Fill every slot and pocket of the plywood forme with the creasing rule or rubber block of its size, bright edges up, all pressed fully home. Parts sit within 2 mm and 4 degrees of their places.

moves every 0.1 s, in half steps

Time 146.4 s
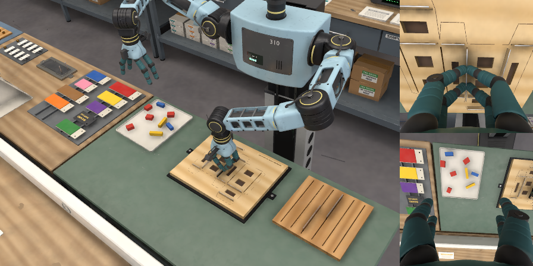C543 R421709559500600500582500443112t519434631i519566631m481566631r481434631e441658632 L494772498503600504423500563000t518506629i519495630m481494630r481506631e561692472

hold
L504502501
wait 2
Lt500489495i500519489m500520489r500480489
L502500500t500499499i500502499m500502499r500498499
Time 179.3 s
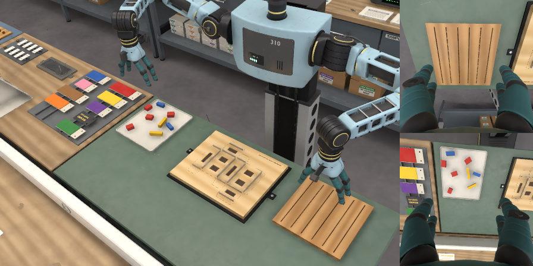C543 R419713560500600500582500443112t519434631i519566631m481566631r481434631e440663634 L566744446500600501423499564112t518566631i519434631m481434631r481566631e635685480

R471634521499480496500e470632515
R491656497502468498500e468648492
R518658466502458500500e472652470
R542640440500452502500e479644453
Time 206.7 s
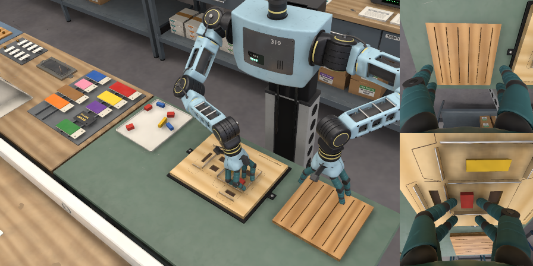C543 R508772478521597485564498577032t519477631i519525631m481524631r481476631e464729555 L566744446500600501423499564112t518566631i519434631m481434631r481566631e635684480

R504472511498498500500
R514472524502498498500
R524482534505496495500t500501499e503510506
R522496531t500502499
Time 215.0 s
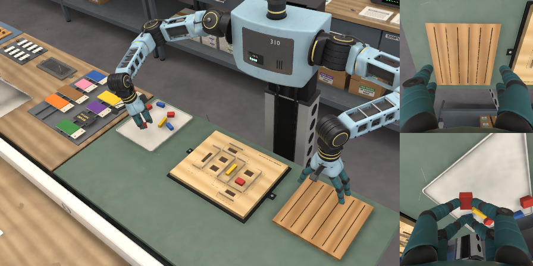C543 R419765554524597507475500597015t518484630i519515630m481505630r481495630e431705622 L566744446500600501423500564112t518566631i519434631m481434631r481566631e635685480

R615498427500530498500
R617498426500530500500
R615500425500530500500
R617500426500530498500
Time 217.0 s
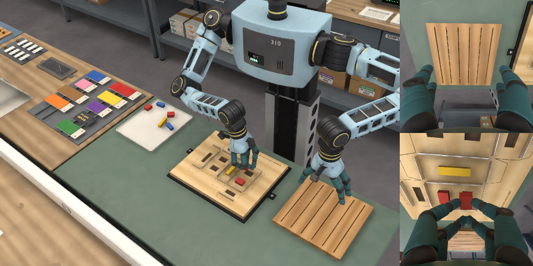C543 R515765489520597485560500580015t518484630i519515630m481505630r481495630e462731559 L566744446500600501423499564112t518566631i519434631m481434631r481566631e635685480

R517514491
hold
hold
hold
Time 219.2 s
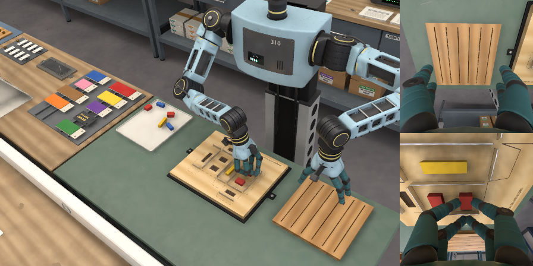C543 R516772489525595482563498577015t518484630i519515630m481505630r481495630e463735562 L566744446500600501423499564112t518566631i519434631m481434631r481566631e635685480

hold
hold
Rt500516494i500473486m500476485r500524485
Rt500505498i500490496m500491496r500509496
Rt500499500i500501500m500501500r500499500
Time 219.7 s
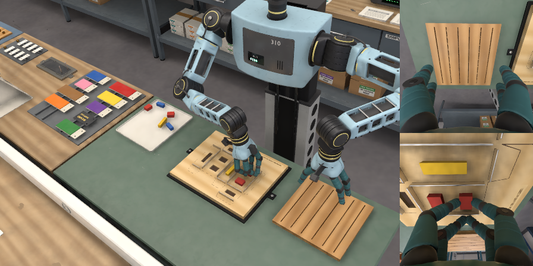C543 R516772489525595482563498577017t518483630i519516631m481505631r481494630e463735562 L566744446500600501423499564112t518566631i519434631m481434631r481566631e635685480

Rt500497500i500503500m500503500r500497500
Rt500496500i500505500m500505500r500495500
Rt500490500i500510500m500516500r500484500
Rt500490500i500508500m500516500
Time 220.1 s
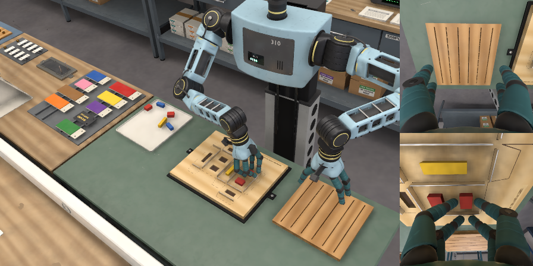C543 R516772489525595482563498577031t518476630i519523631m481515631r481485631e463735562 L566744446500600501423499564112t518566631i519434631m481434631r481566631e635685480

Rt500491500i500504500m500513500r500487500
Rt500495501
Rt500499501i500499500
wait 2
Rt500501500
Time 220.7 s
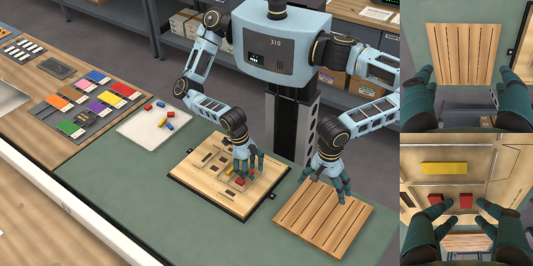C543 R516771489524595482563498577038t519471631i519525631m481524631r481476631e463735562 L566744446500600501423499564112t518566631i519434631m481434631r481566631e635685480

hold
R500500502t501501500
hold
hold
hold
Rt500501500
hold
hold
Rt500502500
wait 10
Rt499500500
hold
hold
Rt500500501
hold
hold
hold
hold
R502488502503500506500
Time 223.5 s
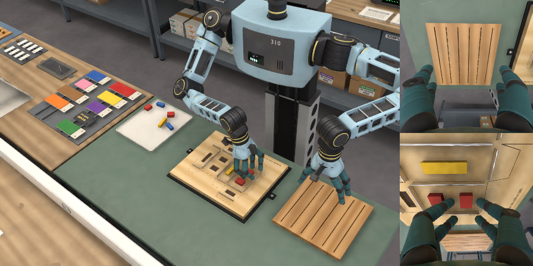C543 R516771489524595482563499577037t518472632i519525631m481524631r481476631e463735562 L566744446500600501423499564112t518566631i519434631m481434631r481566631e635685480

R507476505506500509500
R517474517507500505500t500501499
R526482532508498499500t500504499
R522496531507498495500
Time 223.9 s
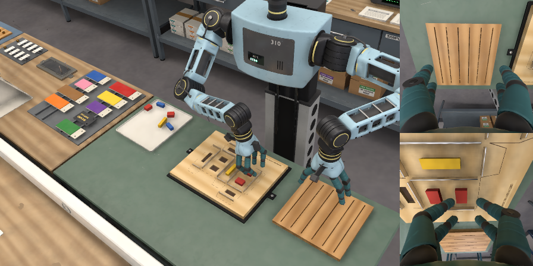C543 R519768491522597486563497577035t518473631i519525631m481524631r481476631e464733560 L566744445500600501423499564112t518566631i519434631m481434631r481566631e635685480

R509504519
R501512506
R498512502
R500508502
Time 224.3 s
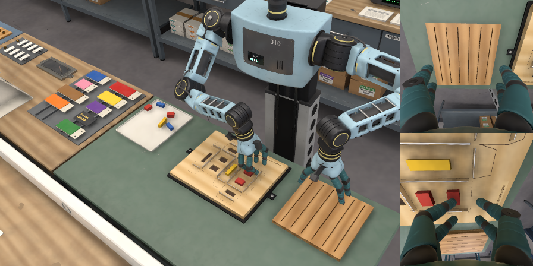C543 R520769493523596487563495578033t518476631i519525631m481524631r481476631e465734560 L566744446500600501423499564112t518566631i519434631m481434631r481566631e635685480

R501506504
hold
hold
R492492512500496500500t501501500i500497500m500497500r500502500
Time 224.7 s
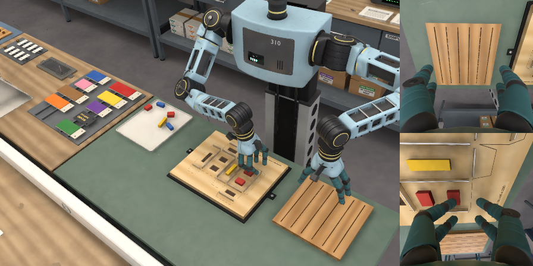C543 R520769493523597487563495578033t518476630i519525631m481524631r481476631e464734560 L566744446500600501423499564112t518566631i519434631m481434631r481566631e635685480

R482478524500492500500t501505499i500490498m500490498r500509498
R463476543500488500500t500511497i500483495m500483495r500516495
R448482562500484500500t500499501i500502501m500502501r500499501
R429492582500482500500m500507502
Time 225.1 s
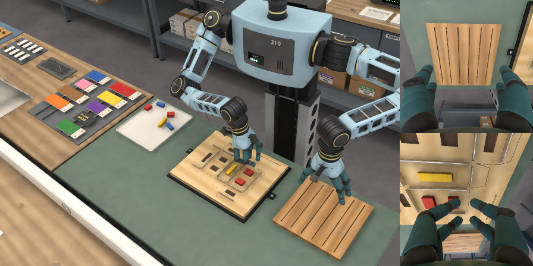C543 R515766499523597488558496581015t519483629i519514628m481513628r481486628e459734565 L566744446500600501423499564112t518566631i519434631m481434631r481566631e635685480

R417498594500480500500
R410500601500480500500i500505501
R409500604500480500500e435486613
R407500604500480500500e440476620
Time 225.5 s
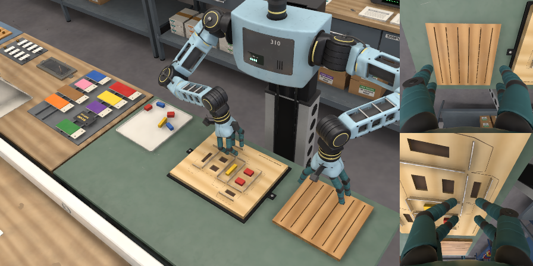C543 R500766515524596490548497588031t519476631i519523631m481523631r481477631e446733583 L566744446500600501423499564112t518566631i519434631m481434631r481566631e635685480

R407500604500480500500
R407500604500480502500
R409498606500480502500
R407500604500480502500
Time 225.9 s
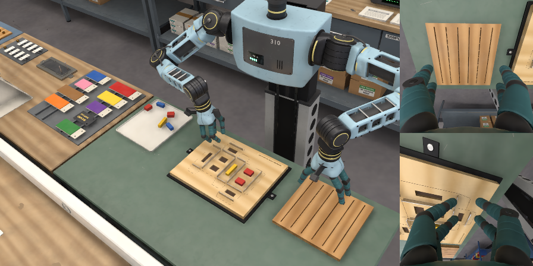C543 R484766533525597492537498593031t519476631i519524631m481523631r481477631e437725606 L566744446500600501423499564112t518566631i519434631m481434631r481566631e635684480

R407500604500480500500
R407500604500480500500
R409498604500480500500
R409498604500480500500
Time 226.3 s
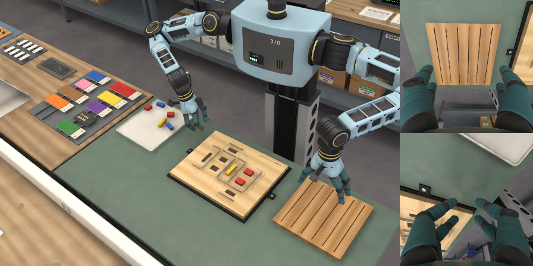C543 R468766552526597494526499597031t519476631i519524631m481523631r481477631e434704628 L566744446500600501423499564112t518566631i519434631m481434631r481566631e635684480

R409498604500480500500
R409498604500482502500
R410498599498482502500
R421498589498482502500
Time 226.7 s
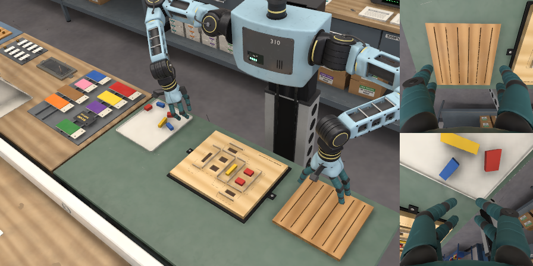C543 R452766570526597497515499599031t519476631i519524631m481523631r481477631e438677639 L566744446500600501423499564112t518566631i519434631m481434631r481566631e635684480

R434500575498480500500
R453508555500482500500
R470516538500486500500
R485514519
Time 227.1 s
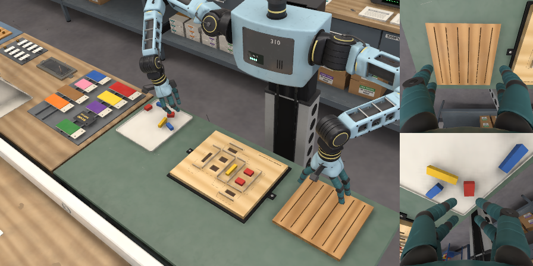C543 R443767580526596498504500600031t519476631i519524631m481523631r481477631e442669641 L566744446500600501423499564112t518566631i519434631m481434631r481566631e635684480

hold
hold
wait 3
R502500502
R504500501
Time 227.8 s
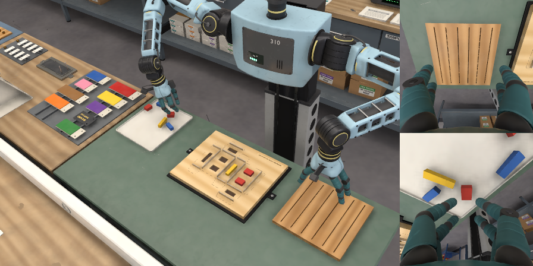C543 R442768581526597499503500600031t519476631i519524631m481523631r481477631e442669641 L566744446500600501423500564112t518566631i519434631m481434631r481566631e634684480

hold
hold
hold
R504512501
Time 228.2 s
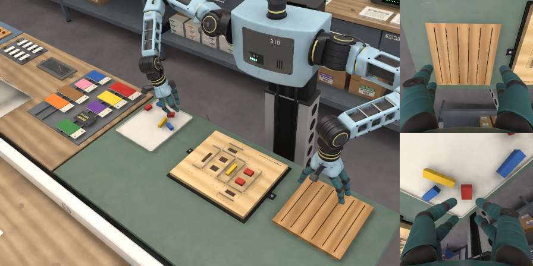C543 R442768581526597499503500600031t519476631i519524631m481523631r481477631e442669641 L566744446500600501423500564112t518566631i519434631m481434631r481566631e634684480

R509526503500502500500
R509536503
R504534501
R502522502
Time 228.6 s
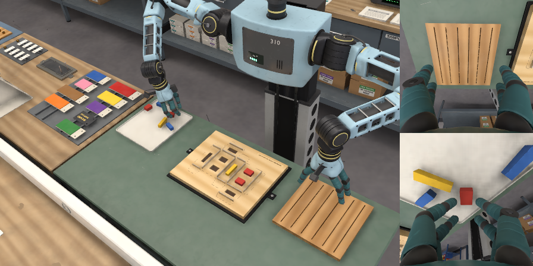C543 R443774581526597499504500600031t519476631i519524631m481523631r481477631e440672640 L566744446500600501423500564112t518566631i519434631m481434631r481566631e634684480

hold
hold
hold
Rt500506500i500494500m500495500r500505500
R500500500
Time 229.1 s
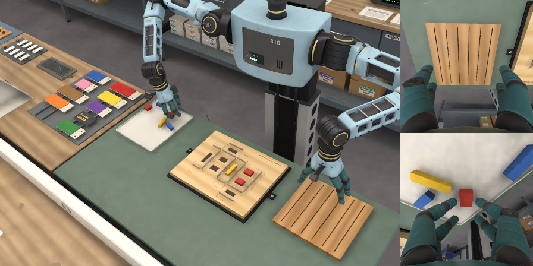C543 R443775581526597499504500600029t519477631i519523631m481522631r481477631e440673640 L566744446500600501423500564112t518566631i519434631m481434631r481566631e635684480

Rt500506500m500494500r500506500
Rt500506500i500494500m500494500r500506500
Rt500506500i500494500m500495500r500505500
Rt500501500i500499500m500494500r500505500
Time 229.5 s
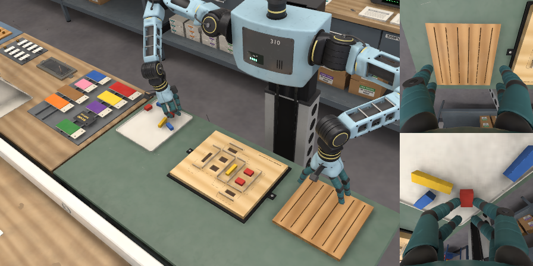C543 R443775581526597499504500600018t519483632i519518632m481515631r481484631e440673640 L566744446500600501423500564112t518566631i519434631m481434631r481566631e634684480

Rt500500499m500494500r500505500
Rm500494500r500505500
Ri500499499m500494500r500505500
Rm500494500r500506500
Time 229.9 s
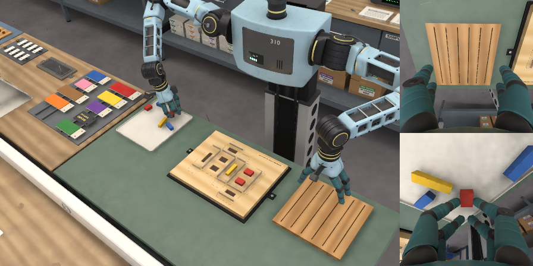C543 R443775581526597499504500600020t519483631i519519632m481509631r481490631e440673640 L566744446500600501423500564112t518566631i519434631m481434631r481566631e634684480

Rm500495500r500506500
Rt500505498i500491497m500494497r500506497
R502496502t500514494i500478491m500481489r500518489
R502484502t500522489i500467482m500470479r500529479
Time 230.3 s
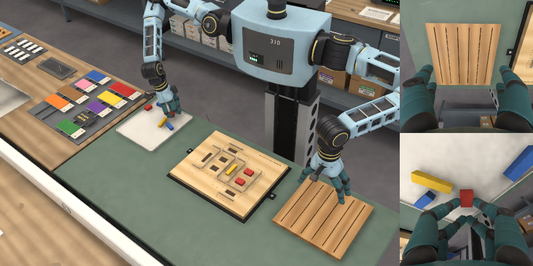C543 R443775581526597499504500600017t519484631i519517631m481505631r481494631e440673640 L566744446500600501423500564112t518566631i519434631m481434631r481566631e634684480

R502468500t500523488i500465479m500469476r500531477
R506458491500504500500t500522489m500469477r500530478
R515458479500508500500e507496507
R526462455500514500500m500470478
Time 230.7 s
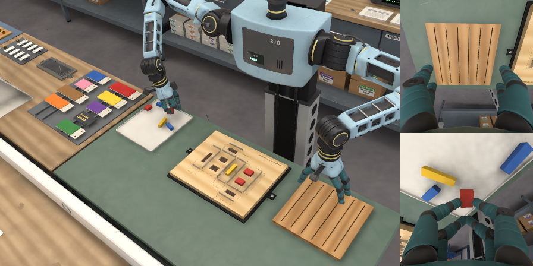C543 R444769580526597498506500600015t519485630i519517631m481504630r481495630e441670641 L566744446500600501423500564112t518566631i519434631m481434631r481566631e634684480

R538468430500520500500
R550480406500522500500
R560492390500524500500
R564498381500524498500
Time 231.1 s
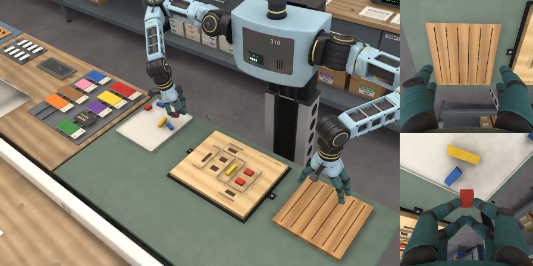C543 R452765564525597496518500598015t519485630i519517631m481504630r481495630e437683638 L566744446500600500423500564112t518566631i519434631m481434631r481566631e634685480

R566500379500524498500
R566500379498524500500
R568500378498524502500
R570498378498524502500 L502500502
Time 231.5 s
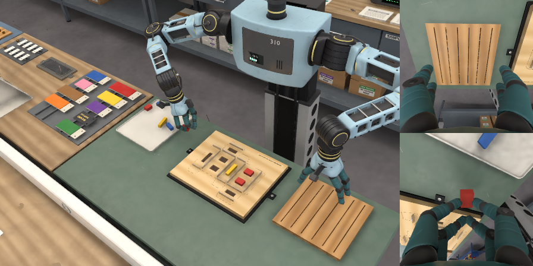C543 R463765543525597492532499595015t519485630i519517631m481504630r481495630e434712622 L566744446500600500423500564112t518566631i519434631m481434631r481566631e635685480

R569498376498524500500
R568500378498524500500
R568500378498522500500
R566500381498522502500
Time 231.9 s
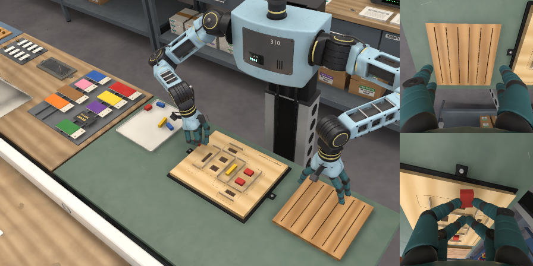C543 R474765520523597489546499589015t519485630i519517631m481504630r481495630e438727598 L566744446500600500423500564112t518566631i519434631m481434631r481566631e635685480

R564500383498524500500
R559500396498524500500
R548502414498524500500
R534510441498520502500
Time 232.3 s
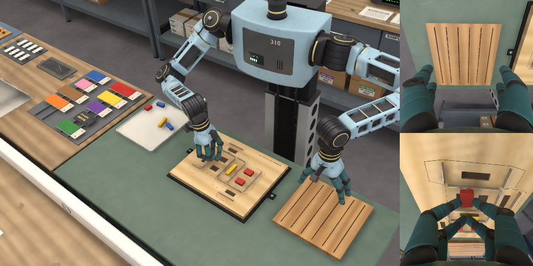C543 R485765501521597486558499582015t519485630i519517631m481504630r481495630e446730578 L566744446500600501423500564112t518566631i519434631m481434631r481566631e635685480

R522518462496516501500
R509516482
hold
hold
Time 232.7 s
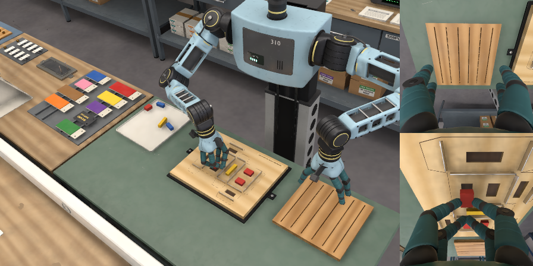C543 R487767495520597484563500577015t519485630i519517631m481504630r481495630e449731574 L566744446500600501423499564112t518566631i519434631m481434631r481566631e635685480

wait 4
R499500504
hold
hold
hold
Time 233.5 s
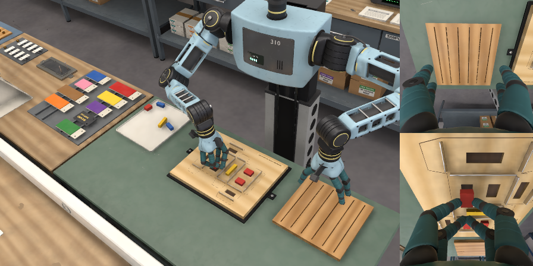C543 R487767496520597483563500577015t519485630i519517631m481504630r481495630e449731574 L566744446500600501423499564112t518566631i519434631m481434631r481566631e635685480

R495508505503498493500
R493516507504498487500t500521490i500464478
R493518507
R497514505
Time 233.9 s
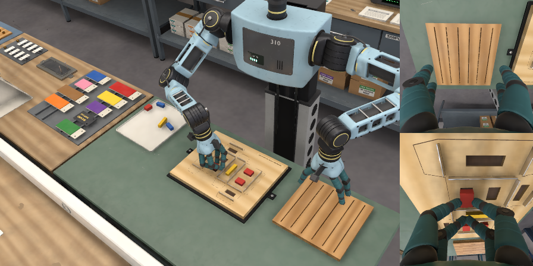C543 R486770496526596485563495578015t519485630i519517631m481504630r481495630e449732576 L566744446500600501423499564112t518566631i519434631m481434631r481566631e635685480

R500510502
hold
R502504500
R502504502
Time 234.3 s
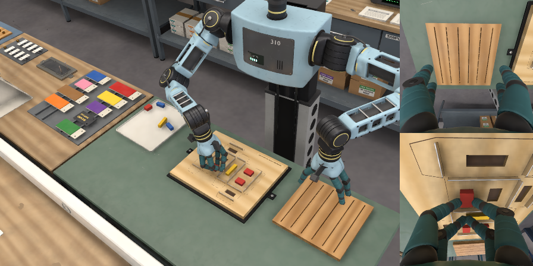C543 R487771496526596485563495578015t519485630i519517631m481504630r481495630e449732576 L566744446500600501423499564112t518566631i519434631m481434631r481566631e635685480

R500504502
R501504504
hold
hold
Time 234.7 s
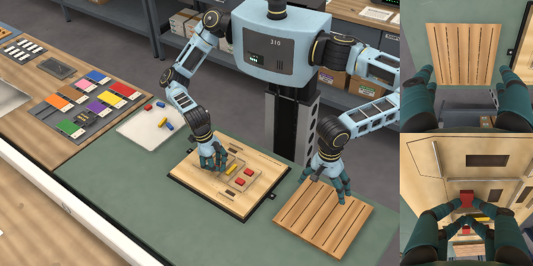C543 R487772496526596485563495578015t519485630i519517631m481504630r481495630e449733576 L566744446500600501423499564112t518566631i519434631m481434631r481566631e635685480

R498500502
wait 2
Rt500511496i500480491m500483490r500516491
Rt500499500i500499500m500501500r500501500
Rt500498500i500502500m500502500r500498500
Rt500496500i500504500m500504500r500496500
Rt500490500i500509499m500514500r500485500
